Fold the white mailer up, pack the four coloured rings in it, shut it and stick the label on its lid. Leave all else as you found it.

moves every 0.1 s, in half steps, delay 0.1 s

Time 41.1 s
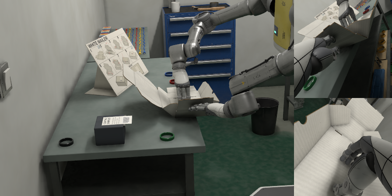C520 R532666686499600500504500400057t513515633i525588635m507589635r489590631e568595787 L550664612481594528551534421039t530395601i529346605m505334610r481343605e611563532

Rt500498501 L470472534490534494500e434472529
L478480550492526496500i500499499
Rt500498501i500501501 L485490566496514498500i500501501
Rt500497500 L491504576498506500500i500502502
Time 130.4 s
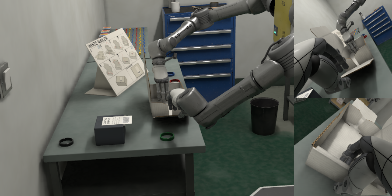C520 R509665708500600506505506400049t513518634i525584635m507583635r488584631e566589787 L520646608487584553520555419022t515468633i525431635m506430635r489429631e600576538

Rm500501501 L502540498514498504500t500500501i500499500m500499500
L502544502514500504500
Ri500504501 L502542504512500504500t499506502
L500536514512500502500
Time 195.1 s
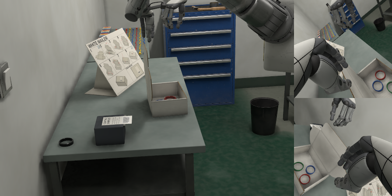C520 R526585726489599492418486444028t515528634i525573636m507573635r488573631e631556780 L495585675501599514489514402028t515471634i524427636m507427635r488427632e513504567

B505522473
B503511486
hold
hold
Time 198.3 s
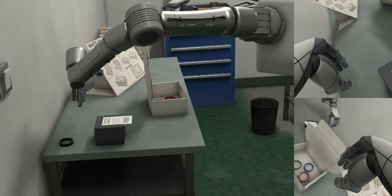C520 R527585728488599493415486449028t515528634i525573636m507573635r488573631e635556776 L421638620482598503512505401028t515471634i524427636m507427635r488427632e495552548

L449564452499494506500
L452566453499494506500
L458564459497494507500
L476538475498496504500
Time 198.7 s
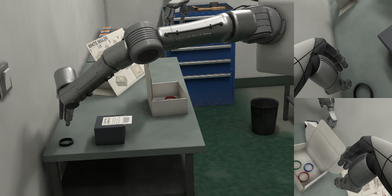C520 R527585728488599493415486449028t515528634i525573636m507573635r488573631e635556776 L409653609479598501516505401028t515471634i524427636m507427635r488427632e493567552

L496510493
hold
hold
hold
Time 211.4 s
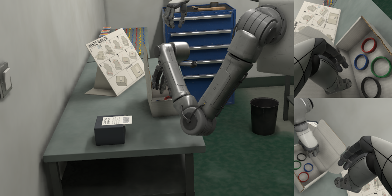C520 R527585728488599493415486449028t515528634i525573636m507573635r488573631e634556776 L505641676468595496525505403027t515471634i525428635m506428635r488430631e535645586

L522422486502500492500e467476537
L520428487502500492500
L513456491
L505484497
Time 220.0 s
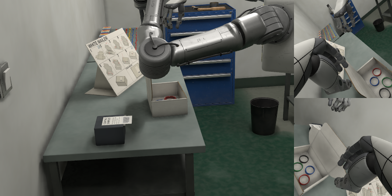C520 R523585724489599492422486439028t515528634i525573636m507573635r488573631e625556784 L498575658500599514497514401028t515472634i525427635m506428635r488427631e508577555

B493450567
B493447572
B493445573
B493445573
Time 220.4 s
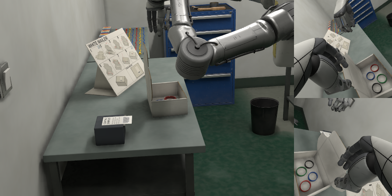C520 R519584717491599490435486426028t515528634i525573636m507573635r488573631e609556793 L507574648498599514516514402028t515472634i525427635m506428635r488427631e531577549

B493447572
B493451567
B494456559
B494463550
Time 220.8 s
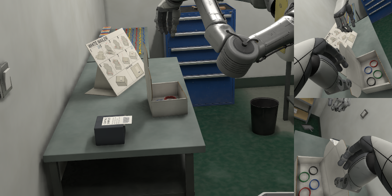C520 R516585708493599488452486413028t515528634i525573636m507573635r488573631e587556802 L518574638495599513536514408028t515472634i525427635m506428635r488427631e563577546

B495471539
B497480528
B498489515
hold
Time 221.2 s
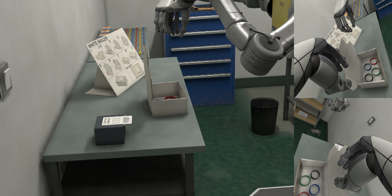C520 R514585704495599487462486409028t515528634i525573636m507573635r488573631e573556805 L524574635493599512546514412028t515472634i525427635m506428635r488427631e582577548

hold
hold
hold
hold
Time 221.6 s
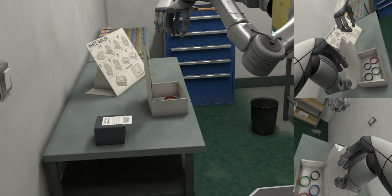C520 R514585703495599487462486409028t515528634i525573636m507573635r488573631e573556805 L525575633494599512546514412028t515472634i525427635m506428635r488427631e583577548

hold
hold
hold
hold
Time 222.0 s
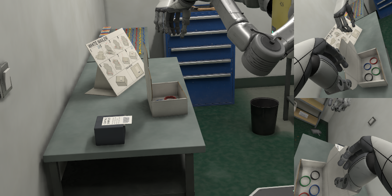C520 R514585703495599487462486409028t515528634i525573636m507573635r488573631e573556805 L525575634494599512546514412028t515472634i525427635m506428635r488427631e583577548

R497516520492508508500t500497500i500503500m500503500r500503500 L502528506496512500500t500503500i500497500m500496500r500497500
R490536540483518515500t499494500i500507500m500507500r500507500 L499562516492522498500t499506500i500493500m500493500r500493500
R488548550479522517500t498491500i500509500m499510500r500509500 L499580526492520498500t499506500
R486554547479520517500t498489500i500510500m499511500r500511500 L501588530494516498500
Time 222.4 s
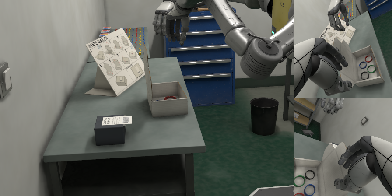C520 R512590708486597480455476414037t514525634i525577636m507577635r488578631e578560810 L524584636496599509537510408036t514475634i525423635m506423635r488422631e582580550

R484558547479520517500t498490500i500510500m500510500r500510500 L501592530494514500500
R484562549479520517500 L501592532496514500500
R486564557481520517500 L501590536496514500500
R483566563481520519500 L500588538496512500500
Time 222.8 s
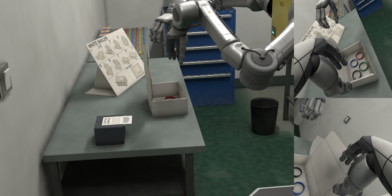C520 R508602719470590469447457426059t513514634i525588636m507589635r488589631e591572819 L524604643498600506526506404041t514478634i525421635m506421635r488420631e581591554

R481566567479520519500 L502588540496512500500
R481566569479520517500 L502588540496512500500
R477566567481522517500 L501590536496512500500
R472568559481522517500 L501590532496510500500
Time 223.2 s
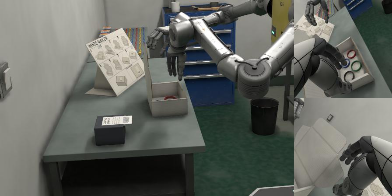C520 R502618735452579461444438444060t512513634i525589636m507589635r488590631e610598821 L524627653499600502516502401041t514478634i525421635m506421635r488420631e580603563

R464572545481522517500 L501590528496508500500
R457574528481522517500 L501586520498508500500
R452574502481522517500 L500554510
R451568482485518515500 L502516502500502500500
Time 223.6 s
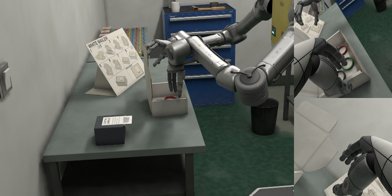C520 R494631742439567459445426461060t512513634i525589636m507589635r488590631e616618813 L523644658500600500510500401041t514478634i525421635m506421635r488420631e580610568

R469542481492512508500
hold
hold
hold
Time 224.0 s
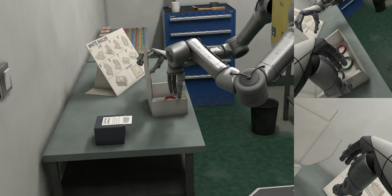C520 R488638739433562460447422469060t512513634i525589636m507589635r488590631e616634799 L524644658500600500510500400041t514478634i525421635m506421635r488420631e580611569

hold
hold
R498498498 L500500496
R498498498500500502500 L500498496
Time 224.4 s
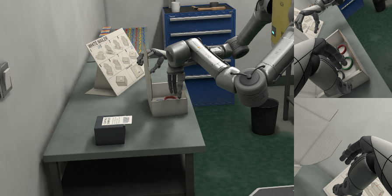C520 R488638739433562460447422469060t512513634i525589636m507589635r488590631e616634798 L523644658500600500510500400041t514478634i525421635m506421635r488420631e580611569

L500498496
hold
hold
hold
L502516500t501495500i500503500m500503500r500504500
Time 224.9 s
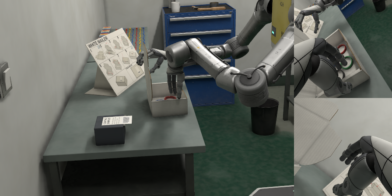C520 R487638739432561460447421469060t512513634i525589636m507589635r488590631e616634798 L523644657500600500510500400041t514478634i525421635m506421635r488420631e580610569

L502536500t501494500i500505500m500504500r500505500
L502542498t501494500m500504500r500505500
L502538498t501495500i500505500m500504500r500505500
L502522498t501496500i500505500m500504500r500505500
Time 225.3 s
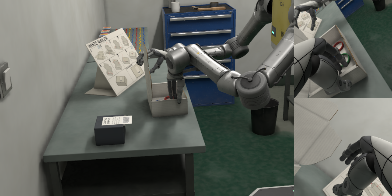C520 R487639739432561460447421469060t512513634i525589636m507589635r488590631e616634798 L523653657501600500510500400029t515471634i525426635m506425635r488426631e582614570

R502498496 L502506498t501496500i500505500m500504500r500505500
R503498484 L502498500500500502500t501496500i500505500m501504500r500505500
R501496470 Lt501496500i500505500m501504500r500505500
R502496462 L502500498t501496500i500505500m500504500r500505500
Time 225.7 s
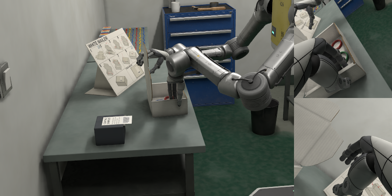C520 R487638736432561460447421469060t512513634i525589636m507589635r488590631e615636795 L523654657500600500510500400019t516466634i525432635m507430635r488432631e583615570

R507498464 L502502498t501496500i500505500m500505500r500505500
R519498473 L502504498t501496500i500505500m500505500r500505500
R533498483 L502504500t501496500i500505500m500505500r500505500
R543498488 Lt500501500i500505500m500505500r500505500
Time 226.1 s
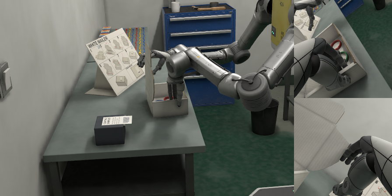C520 R490638730432561460447421469060t512513634i524589636m507589635r488590631e618640791 L523655657500600500510500400010t516464635i525438636m507436635r488439632e583615570

R548502490i501499499 Li500505500m500505500r500506500
R549502486500496500500 Li500506500m500505500
R545500482502492500500 Lm500505500
R535496473502486500500 Lt501490498i499504499m500501500r500502500
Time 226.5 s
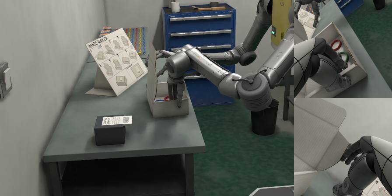C520 R500639728433562458448421468060t512513634i524588635m507589635r488590631e626642792 L523655657500600500510500400008t515468635i526444636m507443635r488444632e583615570

R525490465502480498500 Lt503476492i497510495m499503497r500503500
R512486460504476498500 Lt504464485i496516491m499506495
R498482458504476498500i501500501 Lt505461482i496519490m499508495r501507497
R492484458502476498500 Lt504463483i494520490r501508496
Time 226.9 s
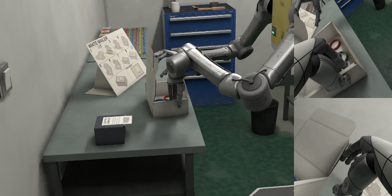C520 R503637721440563451452422459059t512513634i525588635m507589635r488590631e621635799 L523655657500600500510500400004t516464634i528444635m506444633r488445632e583615570

R491488466502480498500i501502501 Lt504463483m500507497
R504492508502488500500 Lt504463483
R514494551 Lt504463483r500506497
R505498570i501502500 L504498500t504463483
